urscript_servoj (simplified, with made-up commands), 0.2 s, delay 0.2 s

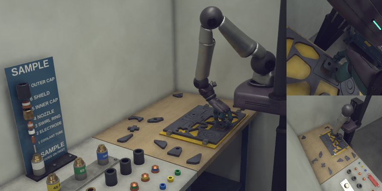R joints -48 49 -26 128 -137 -53 -17, 219 99 45, 1 -1 -100, -100 0 -1, 36, tips 15 25 124, 23 77 125, 6 75 126, -10 43 56, -22 42 51. Torso joints 788. Base. Camera -361 1495 723, 58 -75 -33, -80 -59 -6
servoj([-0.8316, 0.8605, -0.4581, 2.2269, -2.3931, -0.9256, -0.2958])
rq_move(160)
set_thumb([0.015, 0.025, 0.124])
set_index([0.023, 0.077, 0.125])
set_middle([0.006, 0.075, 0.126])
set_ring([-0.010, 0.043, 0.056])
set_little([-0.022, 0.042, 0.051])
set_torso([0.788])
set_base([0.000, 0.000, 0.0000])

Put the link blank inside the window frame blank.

servoj([-0.8303, 0.8843, -0.4479, 2.2029, -2.4167, -0.9217, -0.3304])
rq_move(199)
set_thumb([0.017, 0.057, 0.112])
set_index([0.022, 0.065, 0.123])
set_middle([0.006, 0.053, 0.118])
set_ring([-0.010, 0.044, 0.056])
set_little([-0.021, 0.042, 0.051])
